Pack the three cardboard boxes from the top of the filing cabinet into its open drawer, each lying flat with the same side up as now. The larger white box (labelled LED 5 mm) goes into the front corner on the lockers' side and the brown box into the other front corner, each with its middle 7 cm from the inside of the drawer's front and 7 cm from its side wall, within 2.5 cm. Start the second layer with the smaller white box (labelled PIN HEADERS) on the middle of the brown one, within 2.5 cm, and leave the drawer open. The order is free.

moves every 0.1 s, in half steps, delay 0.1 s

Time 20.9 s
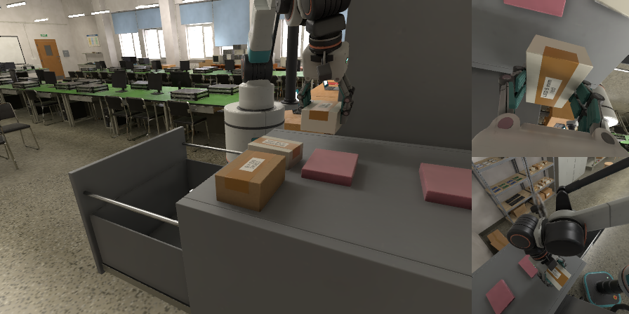C522 R548534411518593531414500551079e524433506

R399496543
R399496543500498500500
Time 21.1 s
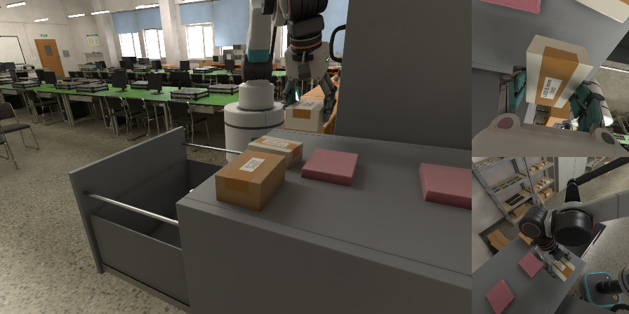C522 R538533416518593531414500551079e521430510

R399494543
R398494545
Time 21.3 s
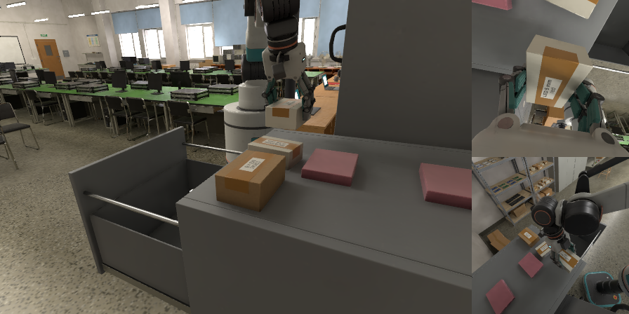C522 R526533420519593531414501550079e517428513

R398494545
R398496545
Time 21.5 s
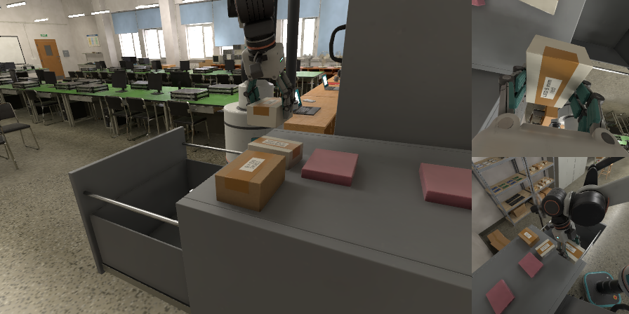C522 R515533425519593531414501550079e514427516

R399500543501498503500
R399506543
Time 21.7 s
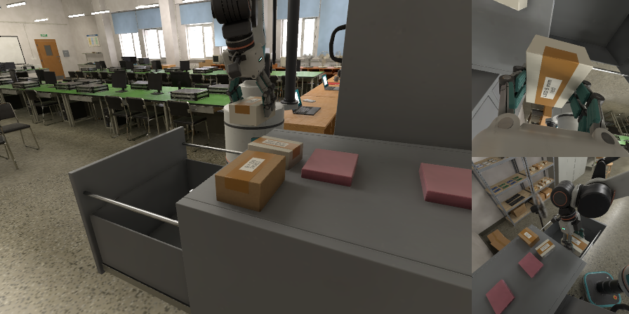C522 R504533430519593531413501550079e511426519

R404520544
R407536542500498500500
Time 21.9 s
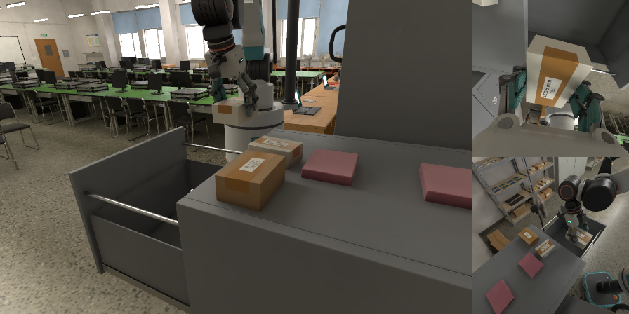C522 R493535434518593531413500550079e507426520

R417554538
R427570533
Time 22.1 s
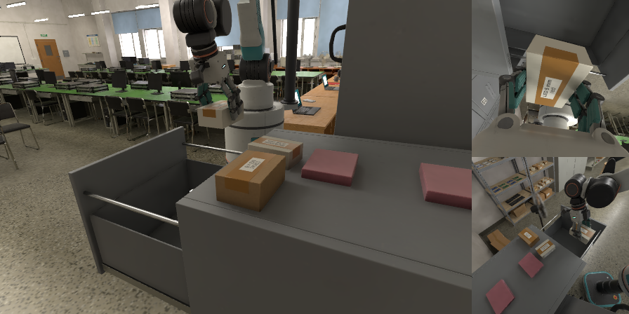C522 R483540439519593531413501549079e504427519

R442584526501498503500
R454592522
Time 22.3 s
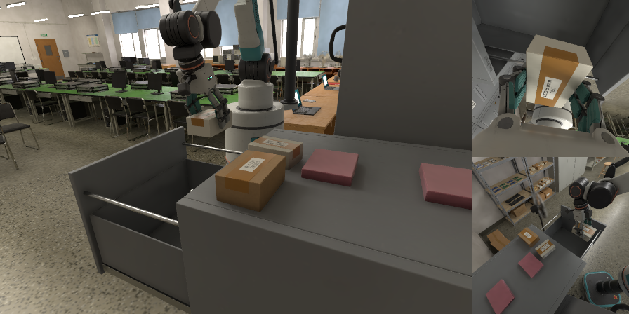C522 R475548442518593531413501549079e500430515

R466598518
R473600516
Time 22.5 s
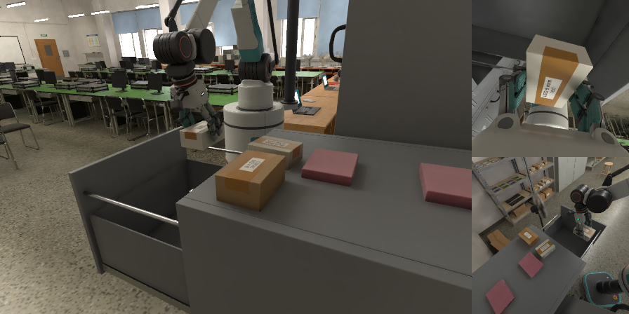C522 R470560444518593531412501548079e495434509

R476602515
R477602513499498502500
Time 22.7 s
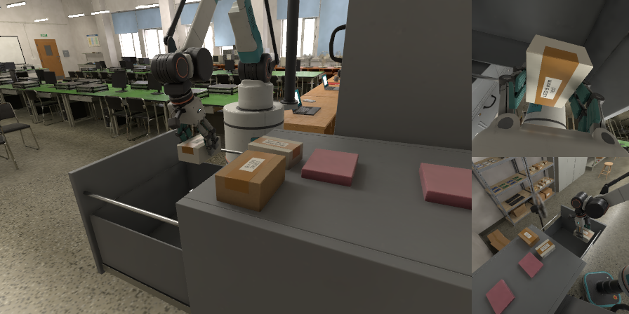C522 R467571445518593531412500548079e491439503

R477600513
R477600516
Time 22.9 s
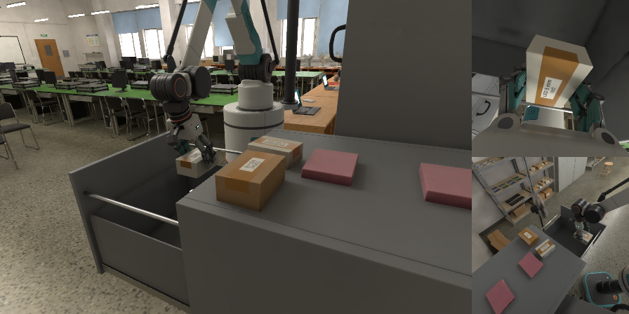C522 R464583447517593531412500548079e487446497

R479600520
R481600521500498500500
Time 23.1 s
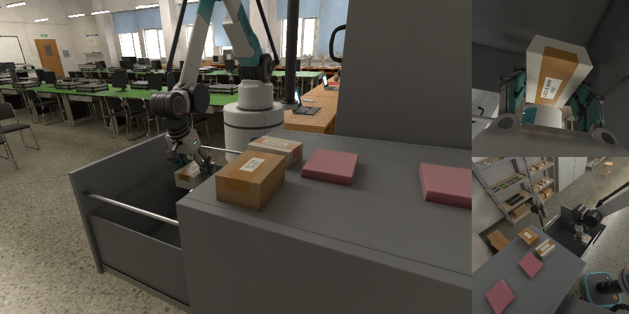C522 R462595448517593531412500548079e483453492

R483600525
R489596527
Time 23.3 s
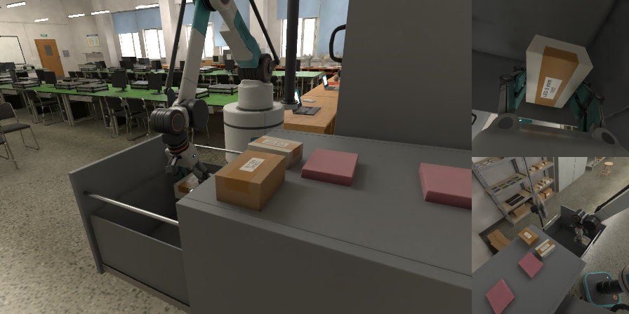C522 R460607450517593531412500547079e478462487

R494584523
R497568512
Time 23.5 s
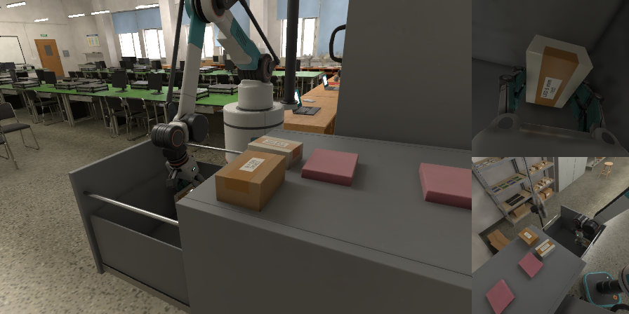C522 R459618453517593531412500547079e475470484

R498548506
R501530503500500500517
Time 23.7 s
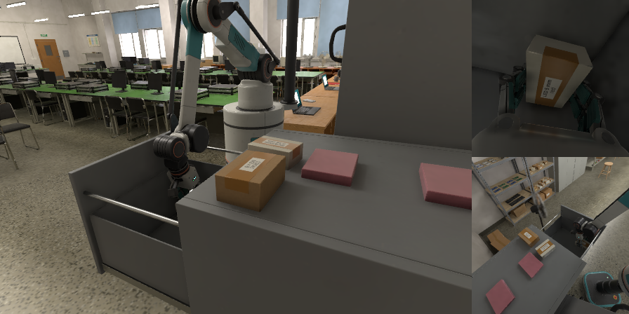C522 R458625454517593531412500547079e473475481

R502512501
hold
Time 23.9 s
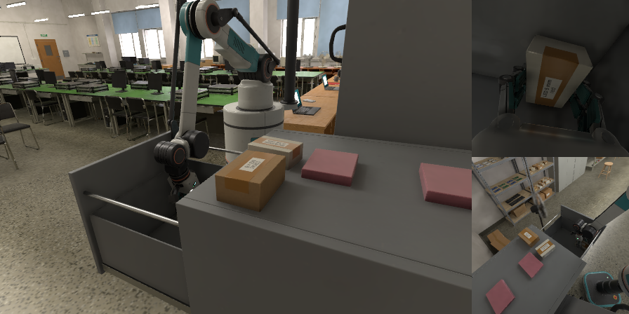C522 R458628454517593531412500547084e473477481

R502498504
hold
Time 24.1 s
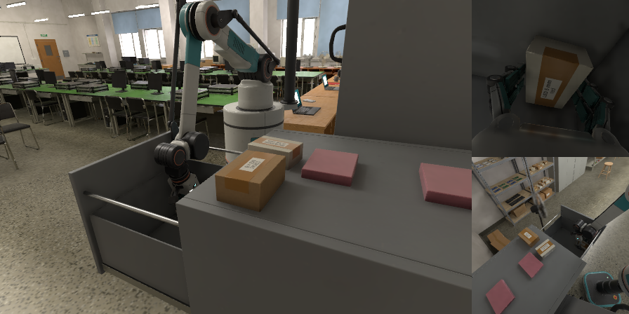C522 R458628454517593531412500547096e473477481

hold
hold
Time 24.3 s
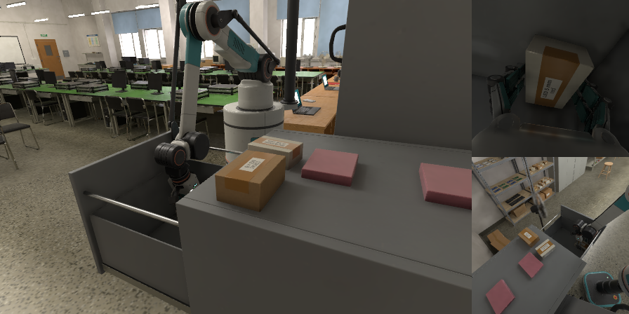C522 R458629454517593531412500547096e473477481

hold
R502496501
R504496501
hold
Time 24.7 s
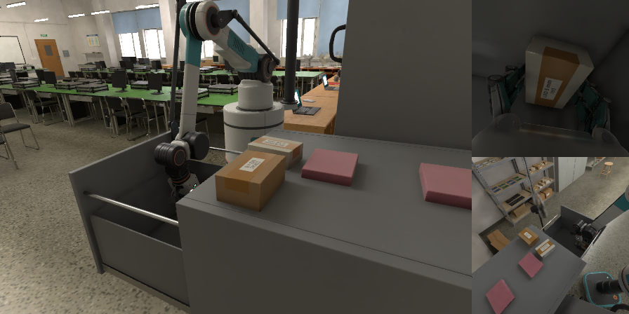C522 R458628454517593531412500547096e473477481

hold
hold
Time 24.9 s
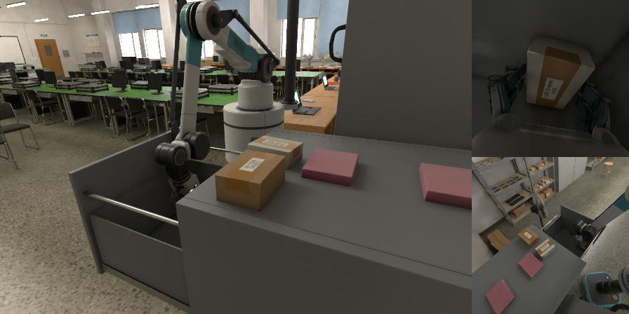C522 R459628454517593531412500547096e473477480

R501476503
R502450501
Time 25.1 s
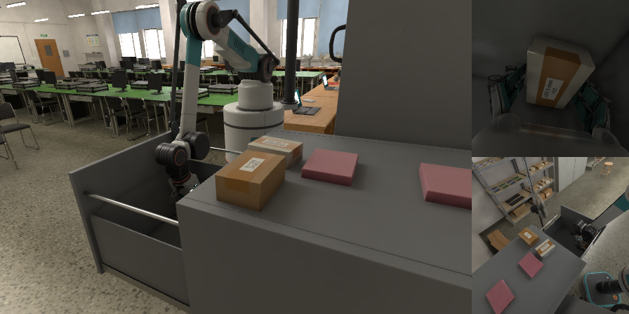C522 R458627454517593532412500547096e474475481

R503424499
R507408497
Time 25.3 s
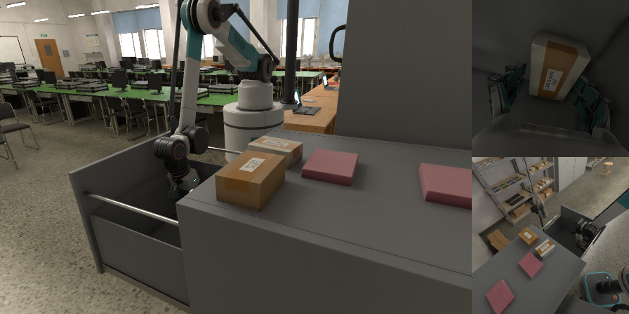C522 R459619453517593531412500547096e475469484

R511400491
R515398481
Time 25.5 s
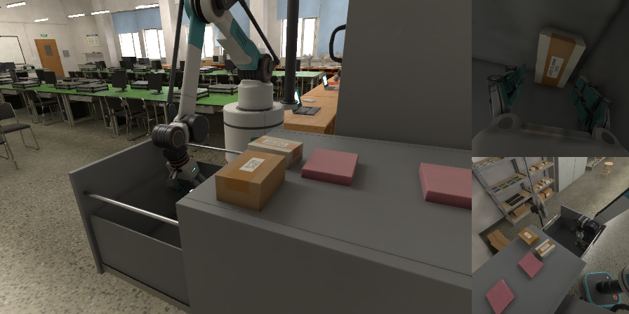C522 R460608452517593531412500547096e479460488

R514398471499500502500
R514400464498500503500
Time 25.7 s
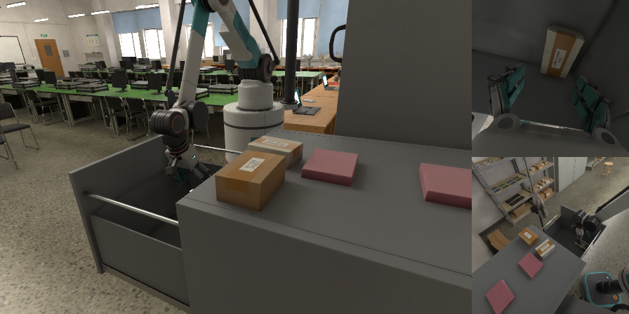C522 R461597449517594531412500547096e483453492

R512402457496500502500
R510404452493500503500
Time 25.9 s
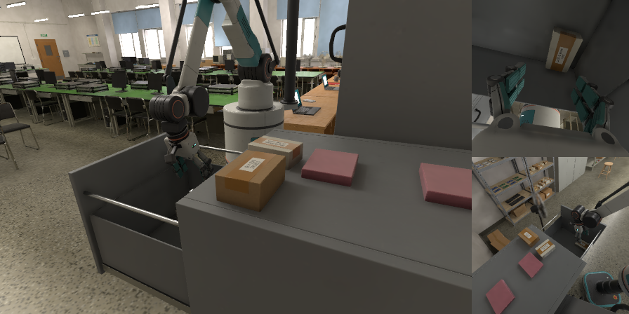C522 R462586444516594530412500547096e487447497

R507406450493500503500
R506408448492500504500
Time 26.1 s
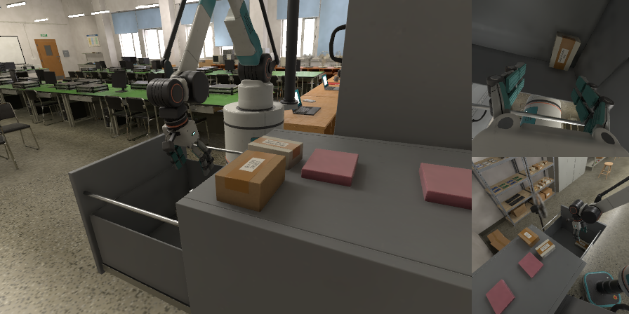C522 R463576438515595528412500547096e490442500

R507408447492502504500
R509406446492500504500
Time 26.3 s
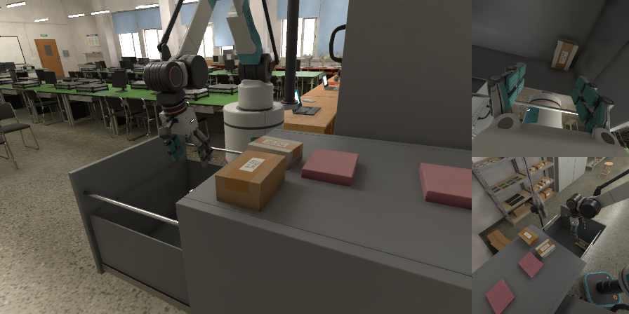C522 R463566432513596526412500547096e493439503

R508406445491500503500
R510410445491500503500
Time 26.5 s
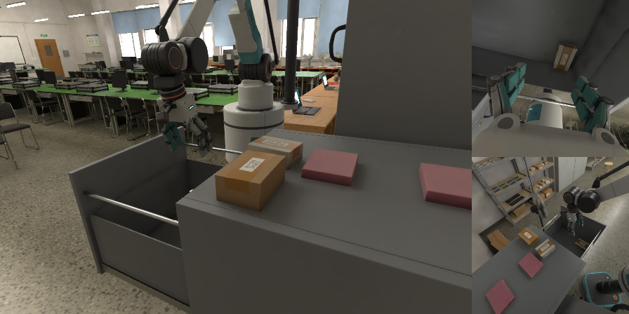C522 R464556426512597523412500547096e496436506

R515416438492500504500
R521420432492500504508
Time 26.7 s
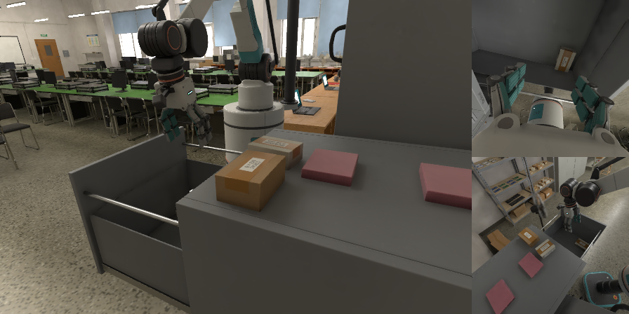C522 R466547419510597520412500547096e498435507

R528430425491500503500
R538440422491500503500
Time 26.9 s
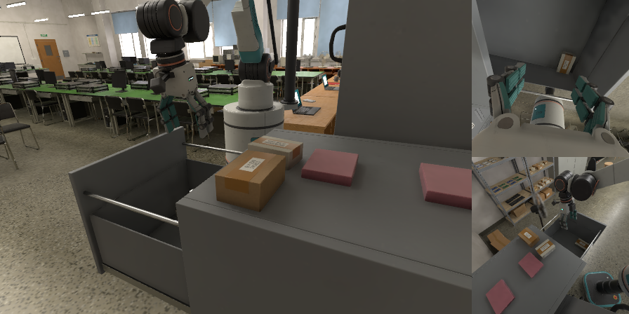C522 R468539411509598517412500547096e500435506

R544452416491500503500
R550462413492500504500
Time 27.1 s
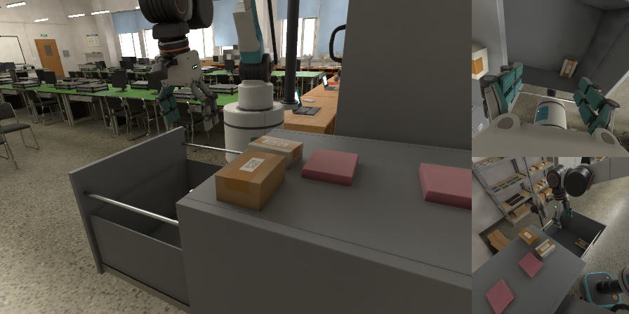C522 R473534402508599515412500547104e501436503

R554476411492500504500
R559488412491500503500
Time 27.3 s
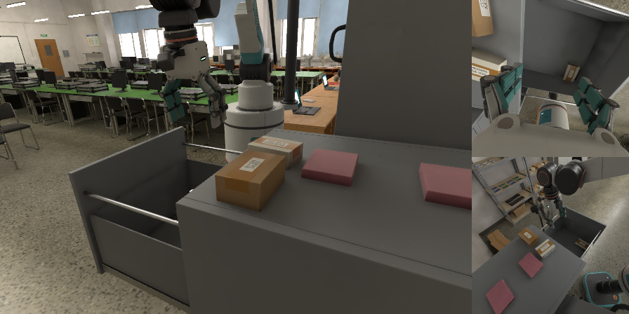C522 R479531392506599513412499547104e503440498

R561496411491500503500
R562500414491500503500
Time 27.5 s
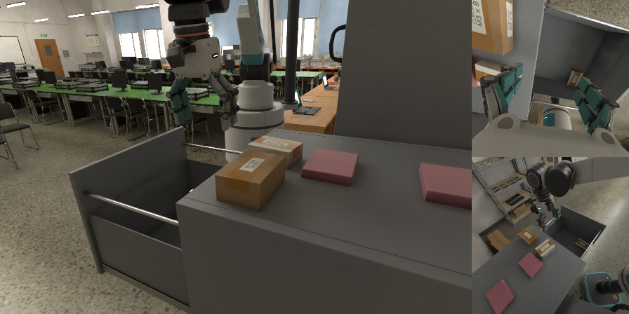C522 R485531382505599510412500547104e505444493

R565504413491500503500
R564506415491502503500
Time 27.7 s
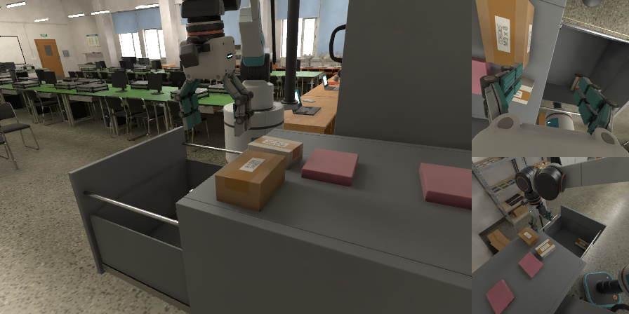C522 R492531372503600507412500547104e508450487

R559506419491502503500
R552504429492500504500
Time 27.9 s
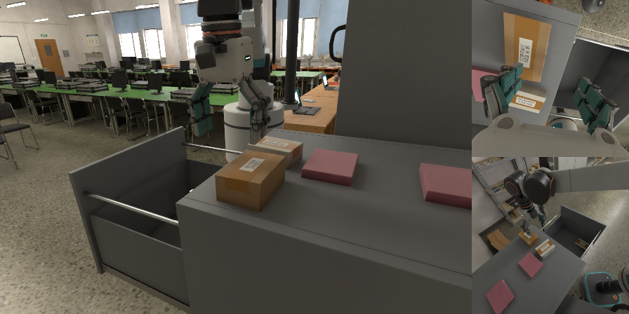C522 R498532363502600504412500548104e510456481

R540502447
R529500467494500501500
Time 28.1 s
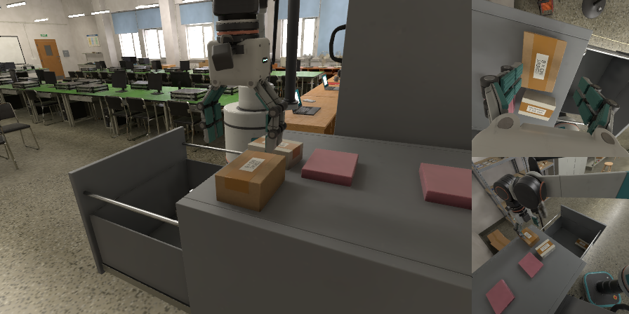C522 R503532356501600503412499547104e512462477

R514500486
R506498499
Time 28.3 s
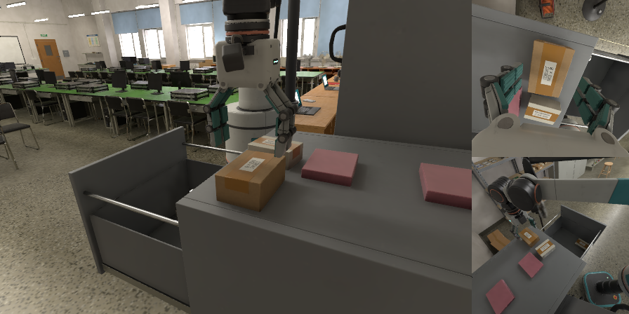C522 R504533354501600502412500547104e513464476

hold
hold
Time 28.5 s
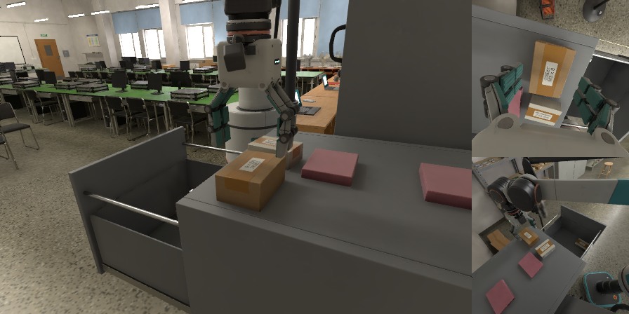C522 R504533354501600501412500547104e513464476

R503514502
R503532502
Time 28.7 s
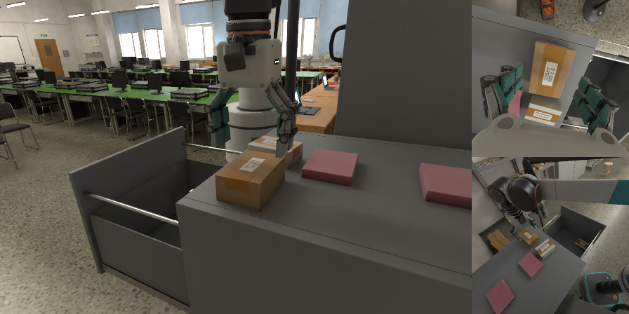C522 R504534354501600501412500547104e513464475

R503544502
R503546502
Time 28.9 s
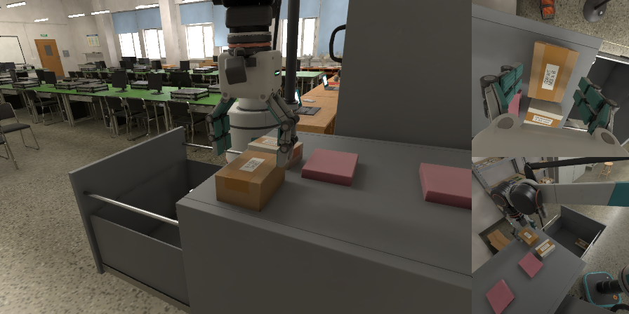C522 R505539354501600501412500547104e513465475

R503540502500498500500
R502528504
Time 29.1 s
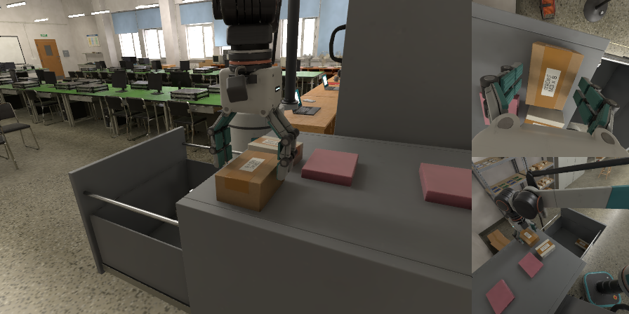C522 R505545354501600501412500547104e513466474

R502512504
hold
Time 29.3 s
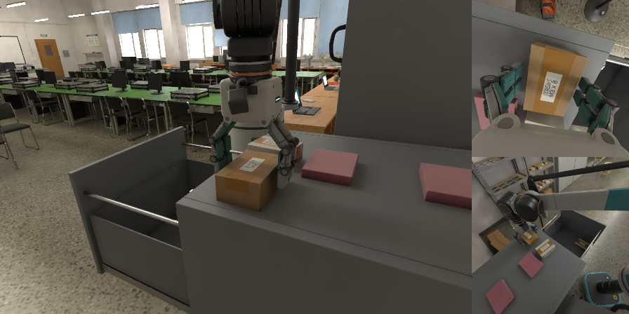C522 R505547354501600501412500547104e513466474

R502496504
R502496504500500500473
hold
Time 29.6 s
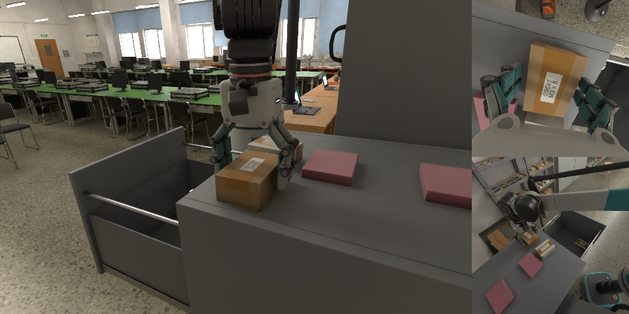C522 R505547354501600501412500547104e513466474

hold
hold
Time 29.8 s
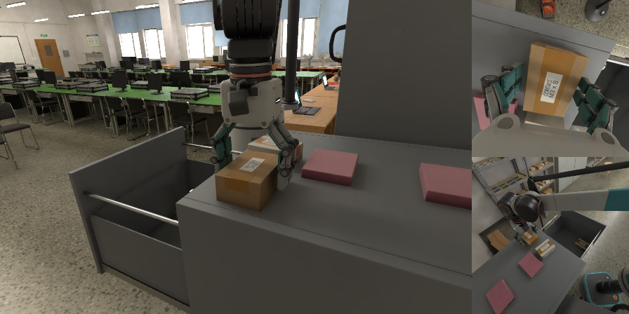C522 R505547354501600501412500547088e513466474

hold
hold
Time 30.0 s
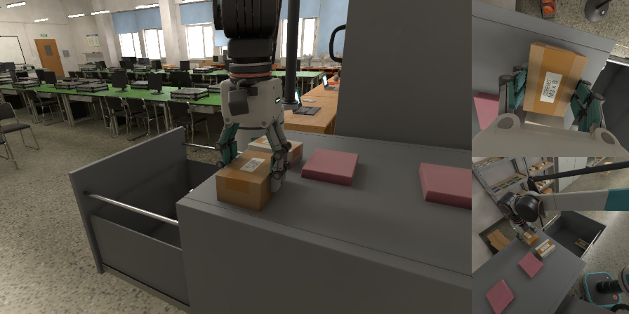C522 R505546354501600501412500547079e513467474

R501484503500500500497
R501460503
